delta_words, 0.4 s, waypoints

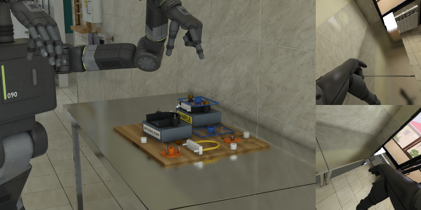R -273 165 1189, 0 100 0, 77 0 -64, 96, tips 15 -12 123, 21 106 124, 4 106 125, -13 107 122, -28 104 102. L 74 196 1434, 0 100 0, -77 0 64, 72, tips 15 12 123, 15 -105 124, 6 -44 75, -10 -40 66, -21 -39 60. Camera 616, 0 23 97, 100 2 0

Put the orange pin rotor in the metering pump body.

R right 0 tipaway 0 L right 37 down 98 away 88 tipaway 6 cw 23 close 1t500500500i500500501m500500500r499500501l500500499
